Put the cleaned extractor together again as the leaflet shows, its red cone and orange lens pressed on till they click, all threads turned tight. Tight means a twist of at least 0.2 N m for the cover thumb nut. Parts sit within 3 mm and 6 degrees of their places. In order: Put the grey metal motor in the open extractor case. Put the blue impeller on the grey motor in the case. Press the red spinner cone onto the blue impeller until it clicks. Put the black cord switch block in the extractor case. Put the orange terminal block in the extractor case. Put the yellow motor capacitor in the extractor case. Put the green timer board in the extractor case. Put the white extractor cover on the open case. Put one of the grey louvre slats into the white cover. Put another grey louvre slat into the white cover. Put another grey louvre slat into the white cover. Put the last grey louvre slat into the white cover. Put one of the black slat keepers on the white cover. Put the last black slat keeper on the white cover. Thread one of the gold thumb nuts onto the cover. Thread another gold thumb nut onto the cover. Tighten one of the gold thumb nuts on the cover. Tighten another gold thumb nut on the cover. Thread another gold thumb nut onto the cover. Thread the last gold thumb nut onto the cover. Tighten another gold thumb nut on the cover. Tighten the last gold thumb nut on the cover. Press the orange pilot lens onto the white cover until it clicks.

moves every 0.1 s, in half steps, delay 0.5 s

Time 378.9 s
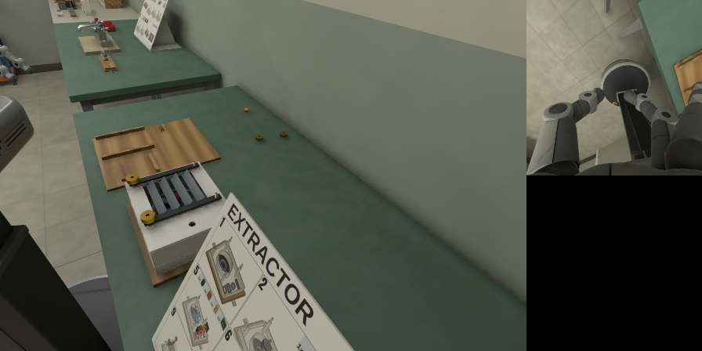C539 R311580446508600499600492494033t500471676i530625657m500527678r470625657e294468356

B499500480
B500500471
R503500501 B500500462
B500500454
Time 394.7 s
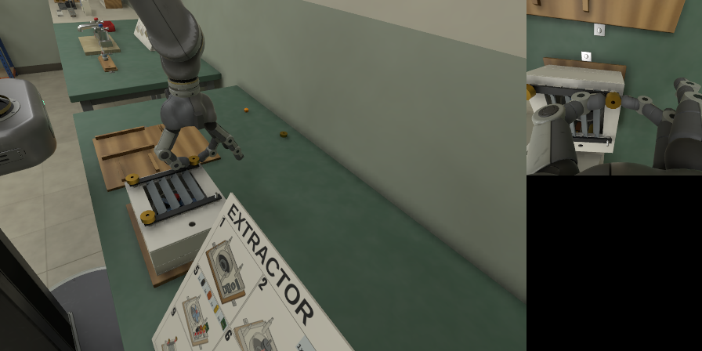C539 R466603388501600500588499548022t500475658i530605671m500520660r470606671e411451381

R500500500500520500500
hold
hold
Rt500501500m500498499
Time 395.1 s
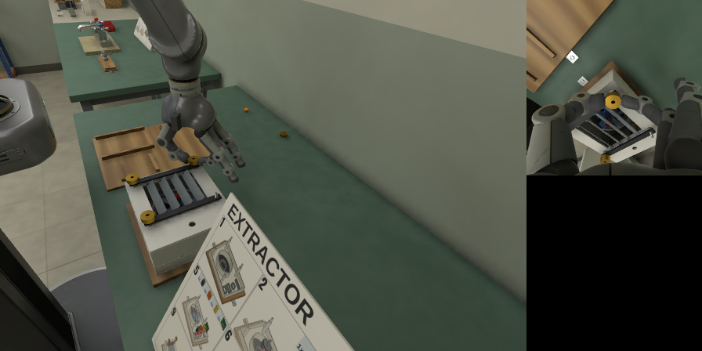C539 R466603387501600499595499468022t500474658i530605671m500520660r470606671e410452387

Rt500499500m500499500
R500498500t500498500m500502500
R502494500t500497500m500503500
R504476504500496500500t500496500m500504500
R510462515500486502500t500494500i500505497m500507500r500505497
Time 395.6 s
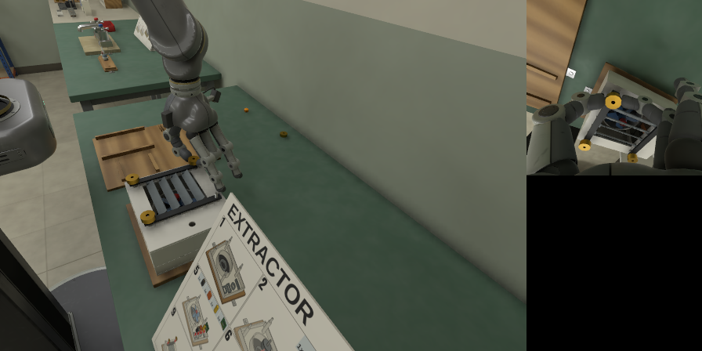C539 R466603387500600499583499444022t500475658i530605671m500520660r470606671e410452389

R531474542498458502500t500496500i500512492r500512492
R554496571496432500500t500498500i500515490r500514490
R565510584496420500500i500513490r500513490
R564510586498416502500i500508493r500509493e544532537
R565508584498416500500i500504496
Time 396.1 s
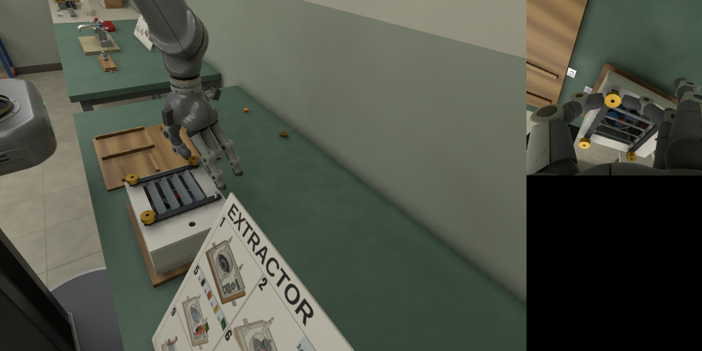C539 R466600388500600499584499445028t500472658i530605671m500523660r470606671e408451388

R564510586498416498500r500503498
R564510586498416498500i500508493
R567510584498416496500i500505496
R567510584500416496500i500505496
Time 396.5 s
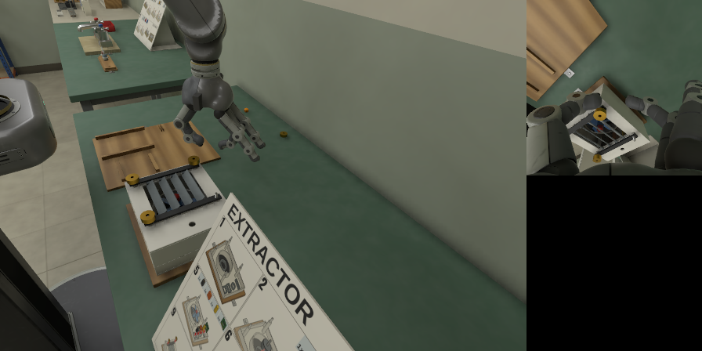C539 R476598401501600497599499487037t500468658i530620661m500528660r470619662e412454392

R565510584500416496500
R565510584500418496500
R564510586502416496500r500502498
R567510584502416496500
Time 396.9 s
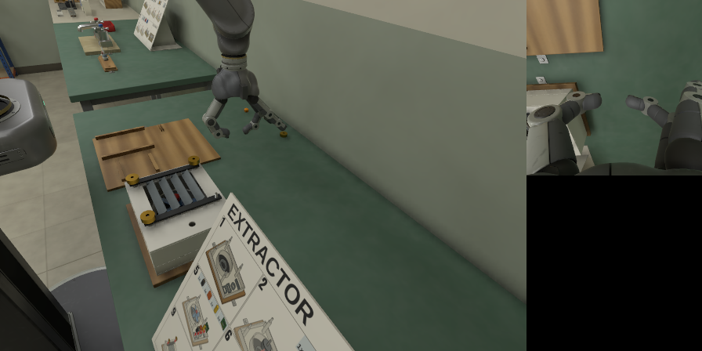C539 R491600420503600496586500550037t500468658i530620661m500529660r470624657e422462399

R567510582503418494500
R563516580503420494500
R558526575502426496500
R546544556502444498500
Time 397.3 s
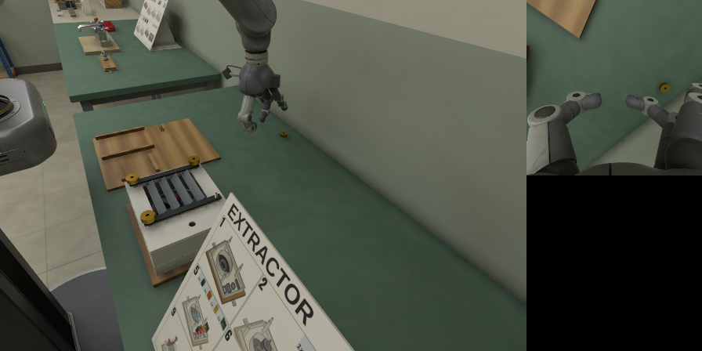C539 R505602439507600498538499592037t500468658i530623658m500529660r470623658e433472403

R530560536502464498500
R514558516504482496500
R504544504
R500528498
